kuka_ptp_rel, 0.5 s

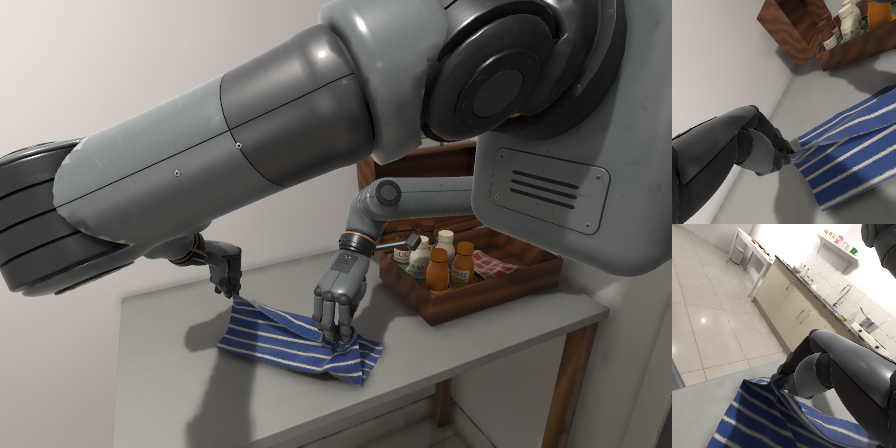R joints 31 19 -61 99 72 -63 -53, 346 141 87, -8 16 -98, -42 89 18, 0, tips 12 46 122, 23 47 124, 6 54 127, -13 48 120. L joints 30 67 -52 96 97 -34 -40, 562 254 103, 6 -10 -99, -57 81 -11, 0, tips 14 -45 122, 24 -50 125, 6 -50 126, -13 -47 121. Torso joints 785. Camera -134 461 537, 77 -50 -40, -56 -83 -3

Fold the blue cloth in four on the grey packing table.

R: PTP_REL {A1 -1.61, A2 3.93, A3 -0.01, A4 -0.23, A5 -0.76, A6 0.60, A7 -2.40}
L: PTP_REL {A1 6.19, A2 -12.07, A3 -6.46, A4 -8.86, A5 -7.01, A6 0.78, A7 3.47}
SET_torso({t1 1.1})
